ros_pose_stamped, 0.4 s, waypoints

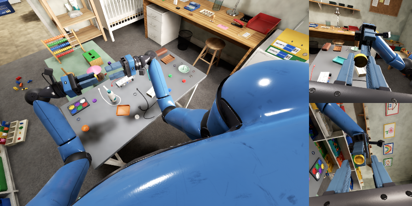R 548 -53 290, 0 100 0, 0 0 100, 43. L 564 24 284, 4 -100 -6, -100 -3 -2, 27. Base. Camera 89 -35 690, 45 -26 -86, -50 -87 0
right_pose: {position: {x: 0.5482, y: -0.0526, z: 0.2900}, orientation: {x: 0.002, y: -0.706, z: -0.708, w: 0.001}}
right_gripper: {position: 0.0429}
left_pose: {position: {x: 0.5638, y: 0.0237, z: 0.2842}, orientation: {x: 0.518, y: -0.509, z: 0.499, w: 0.473}}
left_gripper: {position: 0.0270}
base: {forward: 0.0000, left: 0.0000, turn_left: 0.000}

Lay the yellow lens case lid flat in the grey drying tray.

right_pose: {position: {x: 0.5492, y: -0.0558, z: 0.2905}, orientation: {x: 0.003, y: -0.706, z: -0.708, w: 0.002}}
left_pose: {position: {x: 0.6154, y: 0.0495, z: 0.2389}, orientation: {x: 0.588, y: -0.553, z: 0.463, w: 0.366}}
left_gripper: {position: 0.0192}
base: {forward: 0.0000, left: 0.0001, turn_left: 0.000}
